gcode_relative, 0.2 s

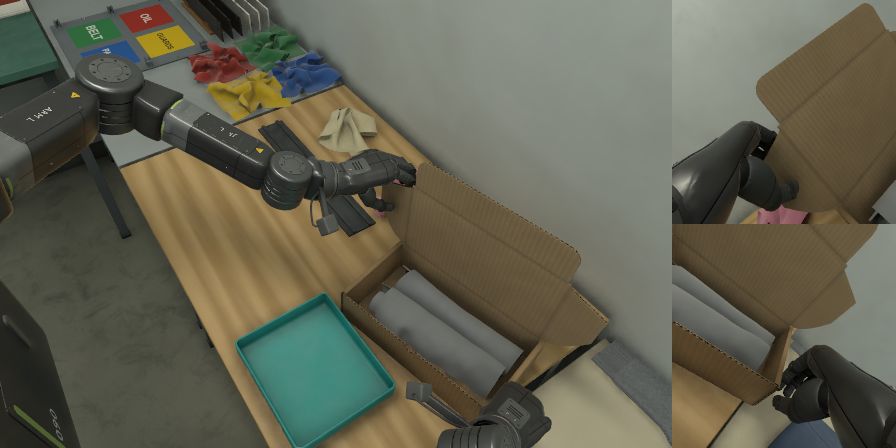R 563 -238 61, 17 3 -98, 97 19 17, 4, tips 15 37 125, 21 57 126, 4 56 125, -12 57 122, -27 59 110. L 642 129 179, 56 -11 -82, -80 16 -57, 30, tips 15 -25 124, 21 -69 126, 4 -69 125, -13 -70 122, -28 -71 109. Base. Camera 204 -342 841, 36 55 -76, 84 -54 0

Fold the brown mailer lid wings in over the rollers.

T1 G91 G1 X-2.6 Y3.7 Z-0.1 A0.0 B0.0 C-0.4 S3.9
T2 G91 G1 X1.9 Y4.1 Z-0.2 A0.0 B0.1 C0.7 S29.6
